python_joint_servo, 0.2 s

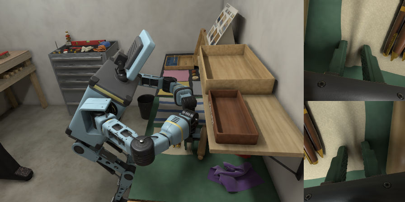R joints 124 45 -88 101 89 -91 -33, 539 -227 13, 0 0 -100, 100 -1 0, 24. L joints 119 -6 -81 67 79 -97 -21, 539 -89 13, 1 1 -100, -100 4 -1, 24. Torso joints 270. Base. Camera 512 -1073 833, -15 84 -52, 99 13 -8
right.servo_j([2.157, 0.784, -1.542, 1.766, 1.550, -1.581, -0.577])
right.gripper.move(0.024)
left.servo_j([2.071, -0.097, -1.409, 1.172, 1.384, -1.687, -0.358])
left.gripper.move(0.024)
torso.move(0.270)
base.move(0.000, 0.000, 0.000)

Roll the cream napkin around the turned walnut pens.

right.servo_j([2.153, 0.791, -1.541, 1.774, 1.555, -1.580, -0.576])
right.gripper.move(0.019)
left.servo_j([2.066, -0.092, -1.409, 1.186, 1.383, -1.685, -0.350])
left.gripper.move(0.019)
